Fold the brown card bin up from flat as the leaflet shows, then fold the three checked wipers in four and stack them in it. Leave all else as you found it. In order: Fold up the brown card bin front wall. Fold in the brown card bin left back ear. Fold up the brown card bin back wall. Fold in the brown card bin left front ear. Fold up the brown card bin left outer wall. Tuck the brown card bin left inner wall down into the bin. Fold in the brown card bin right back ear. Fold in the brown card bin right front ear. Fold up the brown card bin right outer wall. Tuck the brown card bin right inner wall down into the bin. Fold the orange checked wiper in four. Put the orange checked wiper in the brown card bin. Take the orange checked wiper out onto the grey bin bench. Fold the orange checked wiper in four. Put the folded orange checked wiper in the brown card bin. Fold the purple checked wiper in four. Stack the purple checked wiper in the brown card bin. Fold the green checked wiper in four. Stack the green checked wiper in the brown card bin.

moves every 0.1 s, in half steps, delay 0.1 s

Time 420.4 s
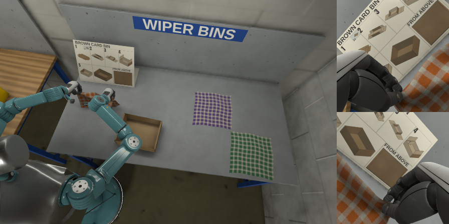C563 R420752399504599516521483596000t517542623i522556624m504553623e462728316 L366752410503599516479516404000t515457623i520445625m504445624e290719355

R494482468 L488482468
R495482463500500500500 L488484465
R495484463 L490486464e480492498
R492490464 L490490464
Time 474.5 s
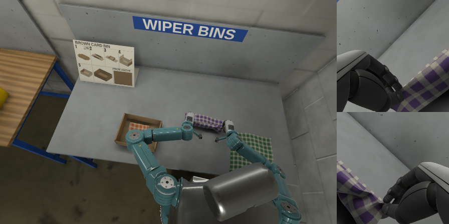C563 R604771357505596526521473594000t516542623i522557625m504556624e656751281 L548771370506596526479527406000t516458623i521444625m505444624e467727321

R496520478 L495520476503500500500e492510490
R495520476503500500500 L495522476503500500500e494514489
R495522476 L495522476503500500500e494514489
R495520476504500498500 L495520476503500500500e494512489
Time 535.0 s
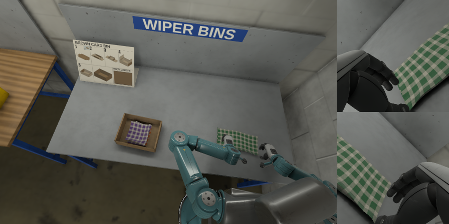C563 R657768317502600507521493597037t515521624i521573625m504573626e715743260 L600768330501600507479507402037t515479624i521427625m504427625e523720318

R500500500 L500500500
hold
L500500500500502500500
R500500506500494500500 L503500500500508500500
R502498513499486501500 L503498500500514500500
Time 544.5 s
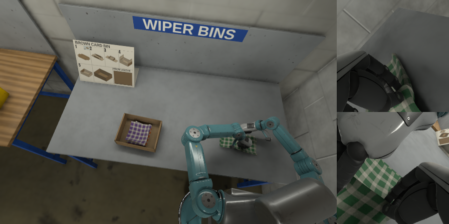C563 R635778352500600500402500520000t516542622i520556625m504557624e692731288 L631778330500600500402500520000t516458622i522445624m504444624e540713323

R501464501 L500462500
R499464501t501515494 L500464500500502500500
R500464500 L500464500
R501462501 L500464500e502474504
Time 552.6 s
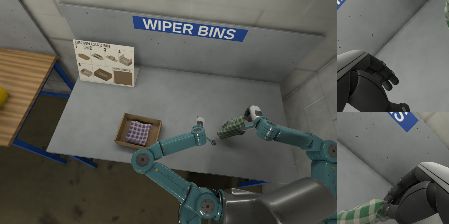C563 R615712351505598521521479595000t515542622i520556625m505557624e677686298 L555744347503600509478509403037t515479624i521427625m504427625e482694289

hold
hold
hold
hold
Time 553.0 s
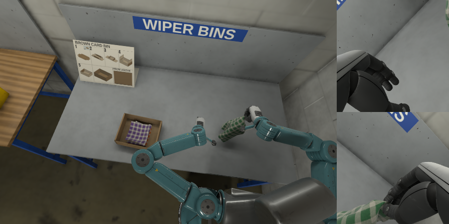C563 R615712351505598521521479596000t515542622i520556625m505557624e677686298 L556744347503600509478509403037t515479624i521427625m504427625e482694289

hold
hold
hold
hold
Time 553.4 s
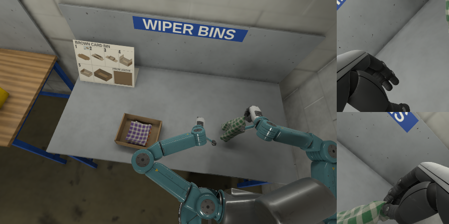C563 R615712351505598521521479596000t515542622i520556625m505557624e677686298 L556744347503600509478509403037t515479624i521427625m504427625e482694289

hold
hold
hold
hold
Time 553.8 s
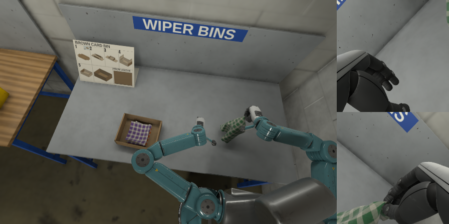C563 R615712351505598521521479595000t515542622i520556625m505557624e677686298 L556744347503600509478509403037t515479624i521427625m504427625e482694289

hold
hold
hold
hold
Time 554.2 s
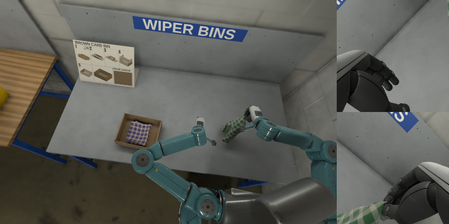C563 R615712351505598521521479596000t515542622i520556625m505557624e677686298 L556744347503600509478509403037t515479624i521427625m504427625e482694289

hold
hold
R500502500
R504508498499500501500 L506500500
R510516498 L513502501
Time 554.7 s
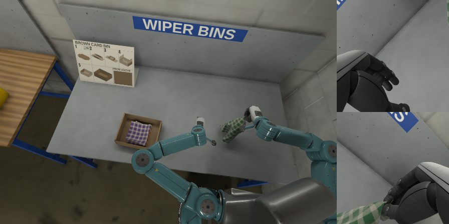C563 R615713351505598521521479596000t515542622i520556625m505557624e678686298 L556744347503600509479509403037t515479624i521427625m504427625e482694289

R515524498499500501500 L520504502
R517532496497500500500 L523504502499500501500
R520534496 L524504500
R522532496499500501500 L526504502
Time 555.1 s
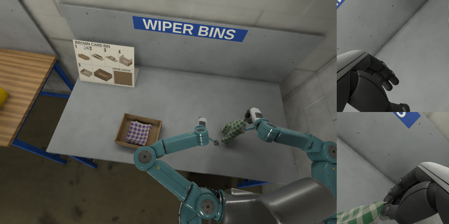C563 R618719351504598519521481596000t515542622i520556625m505557624e682690298 L560745347502600508478508403037t515479624i521427625m504427625e485693294

R524532495 L526504502
R527530494497500500500 L524504500499500501500
R527530494497500500500 L524506500
R527528494497500500500 L526506502
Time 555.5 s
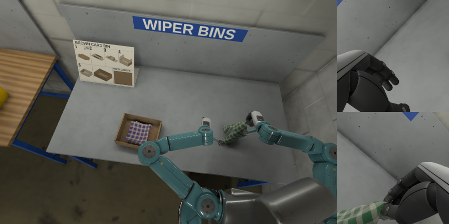C563 R624725349504598518521482596000t515542622i520556625m505557624e688695297 L565746347501600507478508403037t515479624i521427625m504427625e489693299

R529526494 L524506500
R529526494497500500500 L524506500
R531526493e530510487 L524506500
R531526493497500500500e530510487 L524506500499500501500
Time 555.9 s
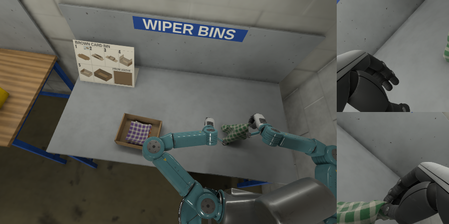C563 R630731348503599516521484596000t515542622i520556625m505557624e694698294 L571747347501600507478508403037t515479624i521427625m504427625e494692303

R531526493e528512487 L524506500
R529528494499500501500e529514486 L524506500
R529526494499500501500 L524506500
R529528494497500500500 L524508500e522494517
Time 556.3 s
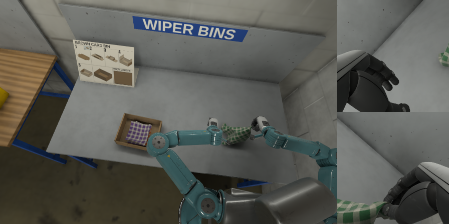C563 R637737347503599515521485597000t515542622i520556625m505557624e700701291 L576749347501600507478507403037t515479624i521427625m504427625e499692308

R529526494497500500500 L526508502499500499500
R529526494497500500500 L524506500
R529528494496500502500 L524506500
R529526494 L524506500
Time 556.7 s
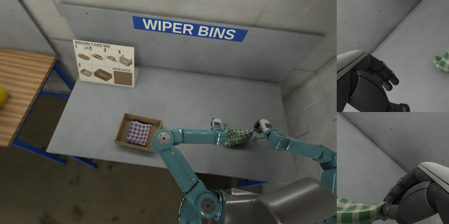C563 R643743345502599513521487597000t515542622i520556625m505557624e706704287 L581750347501600506478506403037t515479624i521427625m504427625e504692311

R529526494497500500500 L524508500
R529526494 L524508500
R531526493497502500500 L524508500
R531528493 L523508499499500501500
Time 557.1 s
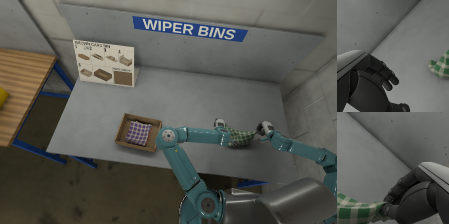C563 R650749344502599511521489597000t515542622i520556625m505557624e711707283 L586752347501600506478506403037t515479624i521427625m504427625e509693315

R529526494497500500500 L523508499
R529526494 L525508499
R529526494497500500500 L524508500
R529526494 L524508500e525498511
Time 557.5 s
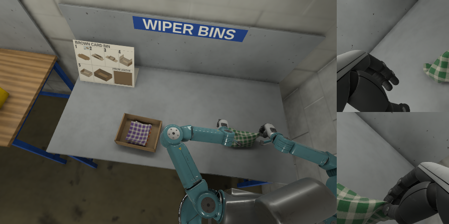C563 R656755342502600509521491597000t515542622i520556625m505557624e716710279 L592754347500600505478505403037t515479624i521427625m504427625e514694317

R528528493499500501500 L524508500e525498511
R528528493e520504478 L524508500e522502512
R529526494497500500500 L524510500499500499500e526504510
R529524494 L523510499
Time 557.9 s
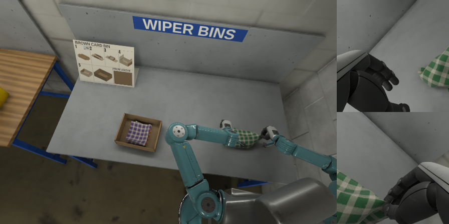C563 R662760341501600508521492597000t515542622i520556625m505557624e720711274 L597755347501600505478505403037t515479624i521427625m504427625e520694320

R531528493497500500500 L523510499
R531526493 L524508500
R529526494499500501500 L524508500
R529526494497500500500 L523510499
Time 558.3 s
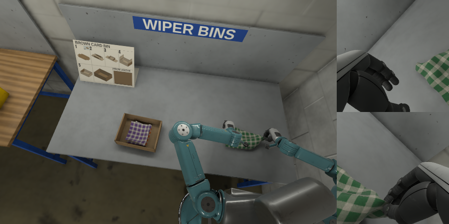C563 R669766339501600506521494597000t515542622i520556625m505557624e724713269 L602757347501600505478505402037t515479624i521427625m504427625e525695322

R532526494497500500500 L523510499499500501500
R532524494497500500500 L524510500
R532524494497500500500 L524510500
R532524494 L523510499
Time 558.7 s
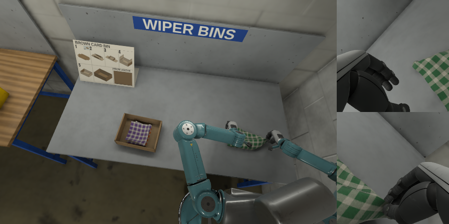C563 R676772338501600504521496598000t515542622i520556625m505557624e727715264 L607760347500600504478504402037t515479624i521427625m504427625e530697323

R534520493499500501500 L523510499
R534518493 L521510500
R528514493 L518510500
R521510495e508490488 L513508498
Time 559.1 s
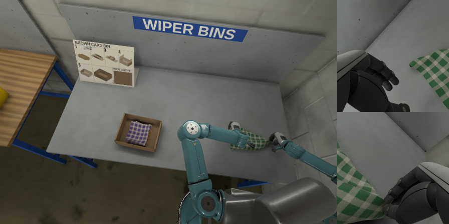C563 R683776337500600503521497598000t515542622i520556625m505557624e729715259 L612762347500600504478504402037t515479624i521427625m504427625e535698324

Re504492496 L507504498
hold
hold
R500500500
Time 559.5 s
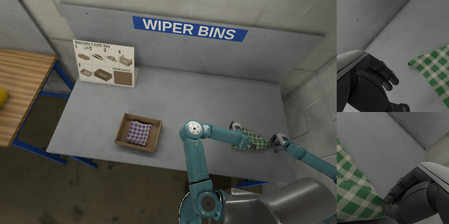C563 R685777336500600503521497598000t515542622i520556625m505557624e730714259 L613763347500600504478504402037t515479624i521427625m504427625e536699324

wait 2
L514510499499500499500
L533520500497500500500e534508504
L548532500e551514503
L557540500497500500500e561524501
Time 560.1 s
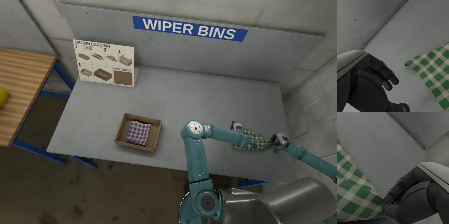C563 R685777336500600503521497598000t515542622i520556625m505557624e730714259 L618765347500600503478503402037t515479624i521427625m504427625e542701325

L555542499
L547540499499498499500
L535536500499498499500
L524532497497500500500
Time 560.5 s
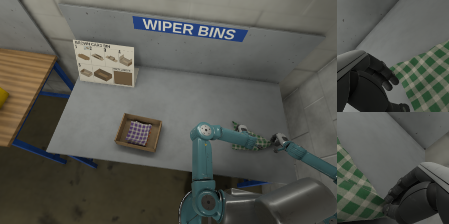C563 R685777336500600503521497598000t515542622i520556625m505557624e730714259 L629774347500600501479501402037t515479624i521427625m504427625e553707324

L513530498
L507528498
L504526498
L503524500
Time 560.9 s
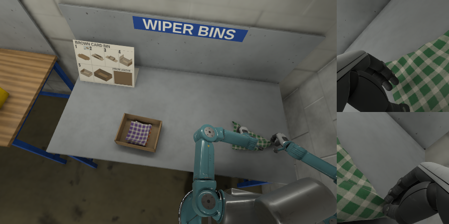C563 R685777336500600503521497598000t515542622i520556625m505557624e730714259 L632781346500600500479500402037t515479624i521427625m504427625e556711323

L503518500
L500512500e506498500
Le503496500
hold
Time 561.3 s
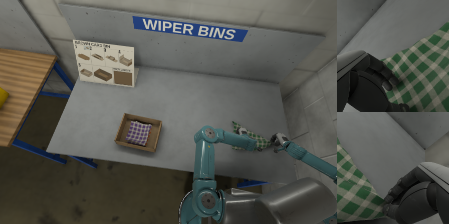C563 R685777336500600503521497598000t515542622i520556625m505557624e730714259 L632784346500600500479500402037t515479624i521427625m504427625e557712323

L500500500
hold
hold
L500504500
L500506500
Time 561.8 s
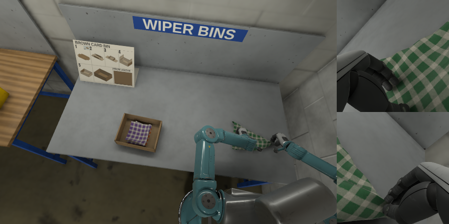C563 R685777336500600503521497598000t515542622i520556625m505557624e730714259 L632785346500600500479500402037t515479624i521427625m504427625e557712323

L500508500
L500508500
L500508500
hold
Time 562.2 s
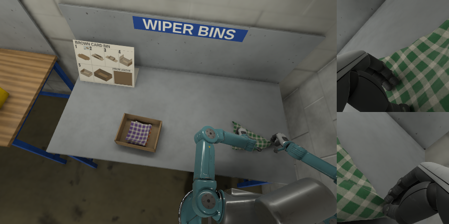C563 R685777336500600503521497598000t515542622i520556625m505557624e730714259 L632785346500600500479500402037t515479624i521427625m504427625e557713323

hold
L499508499m501500500
hold
hold
Lm500499501
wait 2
Lt500497500i500502500m500501500
Lt501491498i500506499m500503499
Lt501485497i500509498m500505499
Lt501485497i500509498m500505499
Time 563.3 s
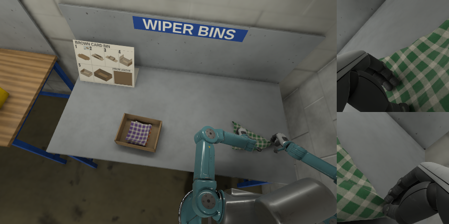C563 R685777336500600503521497598000t515542622i520556625m505557624e730714259 L632786346500600500479500402027t516473623i521432625m504430624e557713323

Lt501485496i500510498m500505499
Lt501490498m500504500
Lt500497500i500504500
L501506499t500503502i500500501
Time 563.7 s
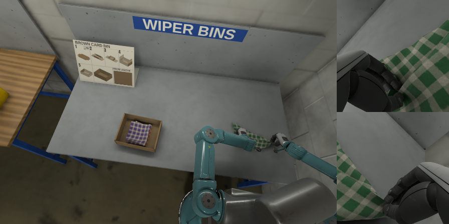C563 R685777336500600503521497598000t515542622i520556625m505557624e730714259 L632786346500600500479500402006t516460621i521441623m505437623e557713323

Lt499506502i500498501m500500501
L500508497t499506502
Lt499505502i500497502m500500502
Lt499505502i500496502m500499502
L499508499t500505502
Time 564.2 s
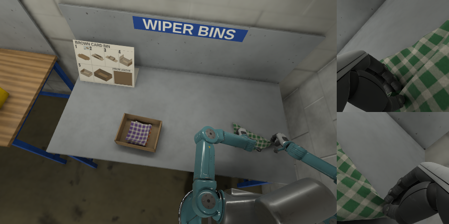C563 R685777336500600503521497598000t515542622i520556625m505557624e730714259 L632786346500600501479501402011t515465623i521440624m505437624e557713323

Lt500506501i500495501m500497501
Lt500507501i500494501m500496501
L499508499t500508501i500494501
Lt500508501i500493501m500496501
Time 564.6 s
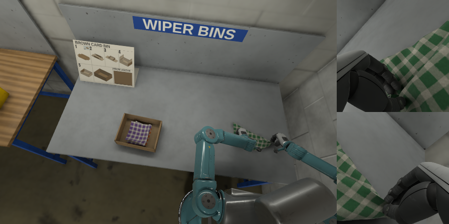C563 R685777336500600503521497598000t515542622i520556625m505557624e730714259 L632786346500600500479500402017t515468623i521437624m505436624e557713323

Lt500507501m499496501
Lt500500501i500499501m500499501
Lt501493499i500503500m500501500
L499506499t501487497i500508498m500504499
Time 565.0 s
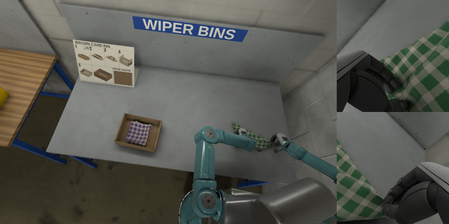C563 R685777336500600503521497598000t515542622i520556625m505557624e730714259 L632786346500600500479500402021t515471624i521435625m504435625e557713323

Lt502483495i500510497m500505498
L499508499t501485495i500510497m500505499
Lt501489496
Lt500494498m500502500
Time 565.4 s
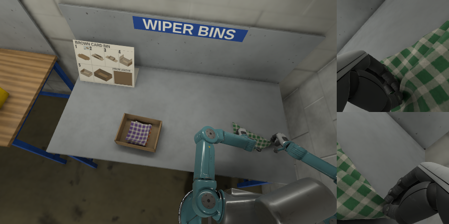C563 R685777336500600503521497598000t515542622i520556625m505557624e730714259 L632786346500600500479500402000t516457620i521443623m504440623e557713323

L499506499t500496499i500504499
L499508499t500499501i500502500m500500501
Lt500502501i500501500
Lt500499500i500503500m500501501
Lt500499500i500502500
Lt501493498i500505499m500503500
Lt501489496i499507497m500504499
L500508497t501489496i499508497
Lt501488496i499509497m500504499
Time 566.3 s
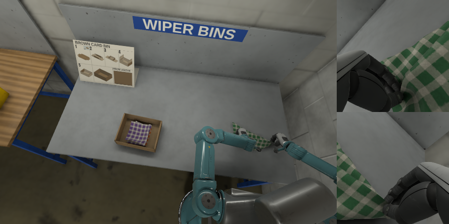C563 R685777336500600503521497598000t515542622i520556625m505557624e730714259 L632786346500600501479501402000t516457621i521444624m504443623e557713323

hold
Lt501488495
L499508499t501487495i500511496m500504499
hold
hold
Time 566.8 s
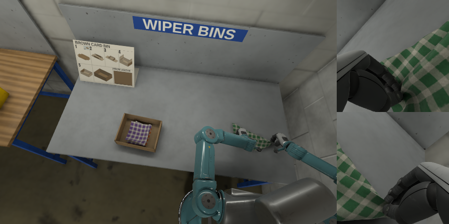C563 R685777336500600503521497598000t515542622i520556625m505557624e730714259 L632786346500600500479501402000t516456622i520444624m504444624e557713323

L499508499m500504498
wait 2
R501494501 L499500499500500500500
R503488500501500499500 L496492499
R504478498 L497478500t502488495
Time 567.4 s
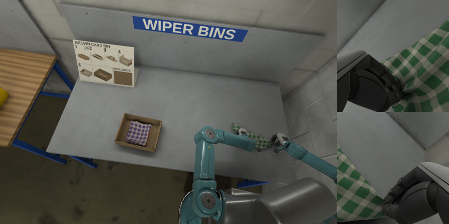C563 R685776336501600503521496598000t515542622i520556625m505557624e730714258 L632785346500600500479500402000t515454621i521447623m504444624e556713323

R504472498501500499500 L499468501503500500500m501504499
R503470500503500500500 L499464501
R501470501503500500500 L496466502503500500500i499509497
R499470501503500500500 L496466502503500500500m500504498
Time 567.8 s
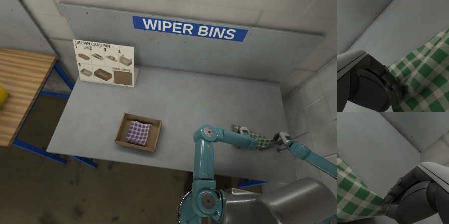C563 R686769336501600505521495598000t515542622i520556625m505557624e731711257 L631778346501600502479502402000t515455622i521446624m504445624e555709324

R499470501 L496466502503500500500
R499470501501500499500 L497464503503500500500m500505498e494474503
R497470503501500499500 L496464504503500500500i500510496e494472503
R497470503503500500500 L494466503503500500500t502487495
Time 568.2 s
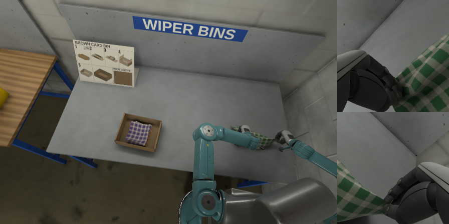C563 R685763336502600507521493597000t515542622i520556625m505557624e731709257 L631770347501600505479505402000t515455622i520447624m504445624e553704324

R497472503503500500500 L494466503503500500500
R496474504 L496466504503500500500
R496472507503500500500 L495466506503500500500
R493472510504500498500 L493468507503500500500i499510496m500506498
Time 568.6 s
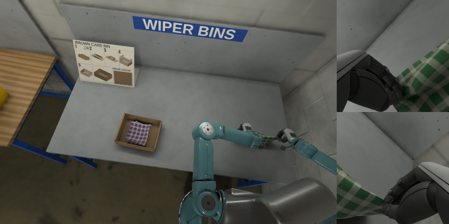C563 R684757338502600509521491597000t515542622i520556625m505557624e731707258 L629763348501600507479507403000t515454622i521447624m504445624e551701325

R492472512 L495468509503500500500
R491474516503500500500 L493468510503500500500
R490474518 L491468513503500500500t502486494i499510496
R488476519503500500500 L488468516504500498500e484474499
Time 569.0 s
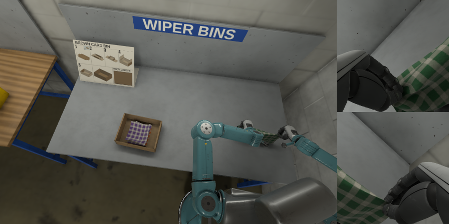C563 R682751341502599511521489597000t515542622i520556625m505557624e730706261 L628756350502600509479509403000t515455622i521447624m504446625e549697325

R487478520 L488470519e484476499
R487482520503500500500 L488470522503500500500
R487486520504500498500 L487474523503500500500
R488490522e488490519 L487478523503500500500
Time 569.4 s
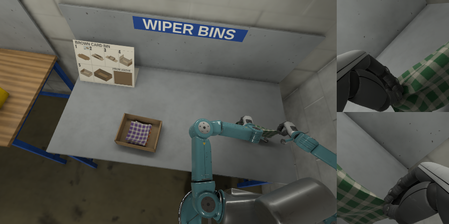C563 R680747345503599513521487597000t515542622i520556625m505557624e728705265 L625749355502599511479512403000t515455622i522448624m503446625e546693324

R488494522 L486484525503500500500
R487496520503500500500 L486490525504500498500
R487498520 L486496525
R486498522 L483498525i498510496
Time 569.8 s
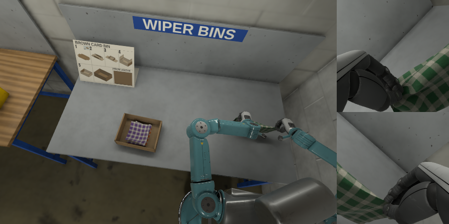C563 R677746350503599514521485597000t515542622i520556625m505557624e725704269 L622747360503599514479514403000t515455622i522448624m503446625e542692324

R486498525 L483498528503500500500
R486498525501500499500 L483498528
R487498526503500500500 L483498528i500511495
R486500528503500500500 L482498529
